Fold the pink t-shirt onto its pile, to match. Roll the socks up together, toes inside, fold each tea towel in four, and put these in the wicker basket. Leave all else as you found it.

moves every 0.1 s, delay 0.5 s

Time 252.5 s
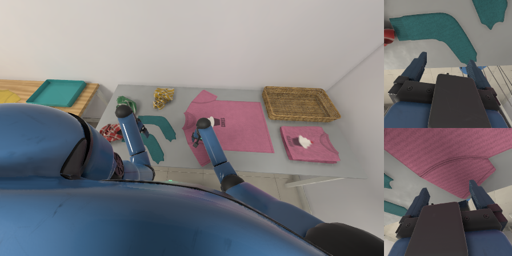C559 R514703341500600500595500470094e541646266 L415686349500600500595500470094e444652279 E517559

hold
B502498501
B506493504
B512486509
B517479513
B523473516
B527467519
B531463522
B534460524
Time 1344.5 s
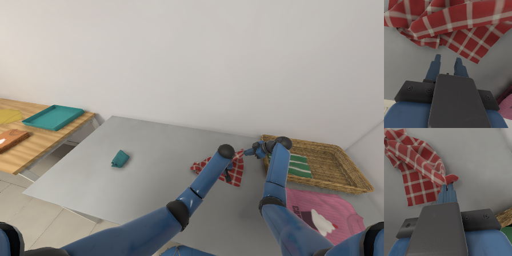C542 R583670380450580534548493588002e577641291 L540676349505599513599496490034e485638285 E500542

R478500511500496500500 B500502479
R480500510500497500500 B499502480
R481500508500497500500 B499501481
R482499506500497500500 B500501483
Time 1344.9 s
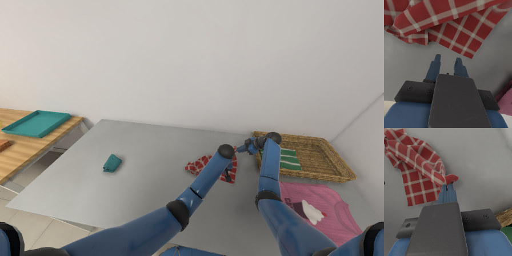C542 R572670386448580530541493591002e574639295 L540676349505599513599497490034e485638285 E500542

R485499506501497500500 B500501485
R487500506500497500500 B500501488
R488499504500498500500 B500501490
R491499503500498500500 L499500500 B500501491
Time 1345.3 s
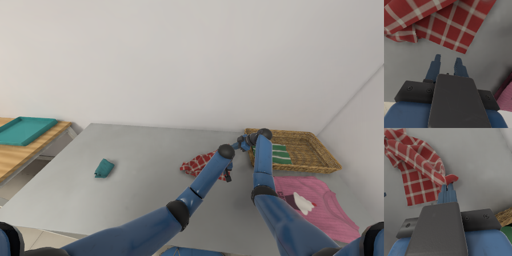C542 R562670390446580526535493593002e570637300 L541676349505599513599496490034e484638285 E500542

R494500502 B499501494
R497499501 B499500497
hold
hold
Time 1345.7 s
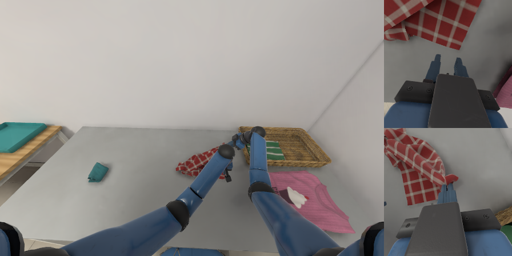C542 R556670393445580524531493595002e568635302 L540676349505599513599497490034e484638285 E500542

R500500500
hold
hold
hold
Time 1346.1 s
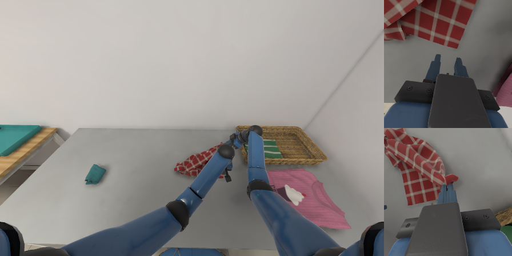C542 R554670394445580524530493595002e567635303 L540676349505599513599496490034e484639285 E500542

hold
hold
L500503501499501500500
L500507502498502501500
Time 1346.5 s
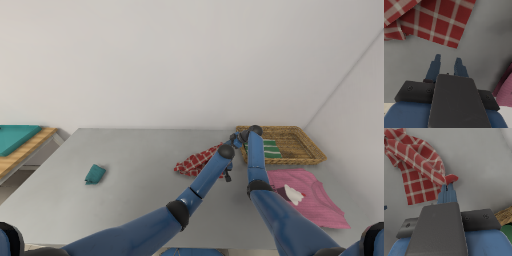C542 R554670394445580524530493595002e567635303 L540676349505599513599496490034e484639285 E500542

L501512504496503502500
L502517506494504502500
L502522508493505502500
L502524509492506503500
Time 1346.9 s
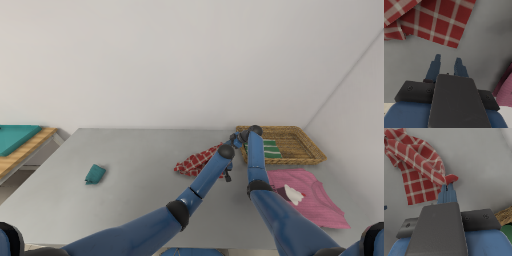C542 R554670394445580524530493595002e567635303 L540677349505599512599497489034e484638285 E500542

L502522508493505503500
L501518506494504502500
L501513504496504501500
L501508503498503500500
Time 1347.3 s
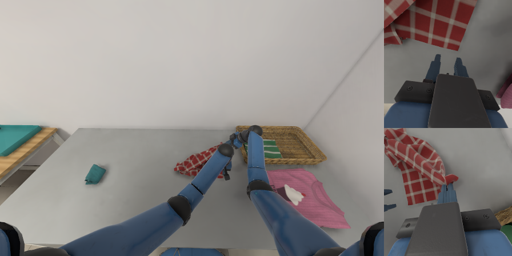C542 R554670394445580524530493595002e567635303 L541684351502600504599499484034e486634290 E500542

L500504501499501500500
hold
hold
L500501500
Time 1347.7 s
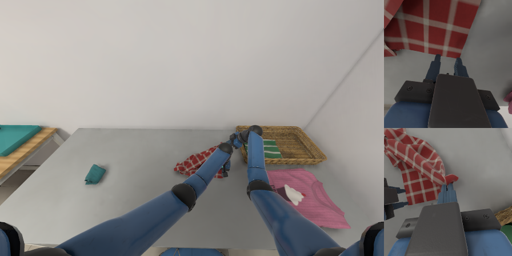C542 R554670394445580524530493595002e567635303 L542693354498600494597500476034e491625297 E500542

L501503500
L501504499
L501505499
L501505499
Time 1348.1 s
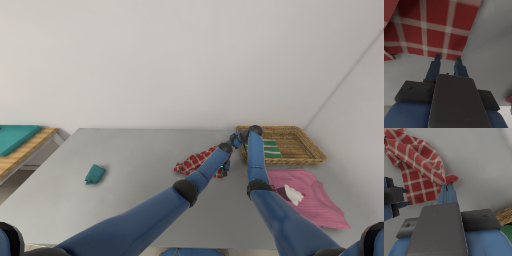C542 R554670394445580524530493595002e567635303 L542694355498600493597500476034e491623299 E500542

L501505499
L501504499
L501503499
hold
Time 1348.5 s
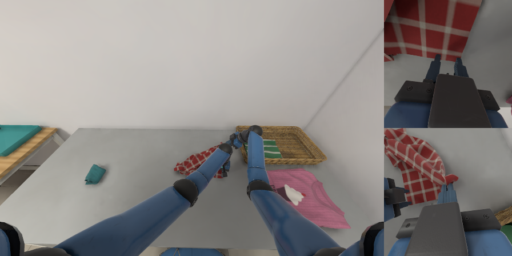C542 R554670394445580524530493595002e567635303 L542696355498600493597500476034e492622299 E500542

hold
hold
L500501500
L500502499
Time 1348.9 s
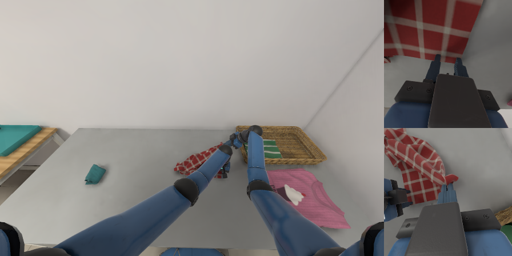C542 R554670394445580524530493595002e567635303 L543698354498600493597500476034e492622299 E500542

L500502499
L500503500
L500503500
L500503500
L500504499
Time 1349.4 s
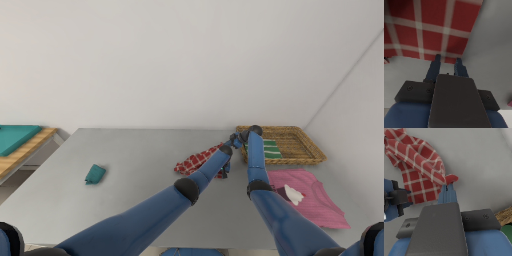C542 R554670394445580524530493595002e567635303 L543698354498600493597500476034e493621299 E500542

L500504499
hold
hold
hold
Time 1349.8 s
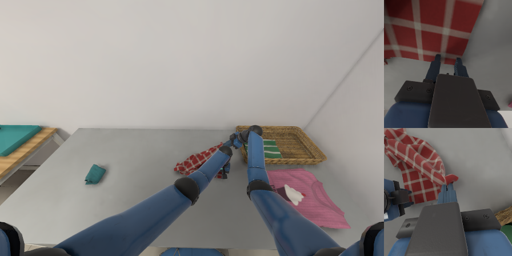C542 R554670394445580524530493595002e567635303 L543700354498600493597500476034e493621300 E500542

L499504499499500500497
hold
hold
hold
hold
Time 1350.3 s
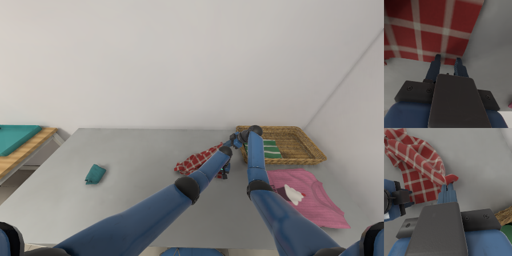C542 R554670394445580524530493595002e567635303 L543700355499600494597500476034e493620300 E500542

L499504499500500500497
hold
L499503498499500501497
hold
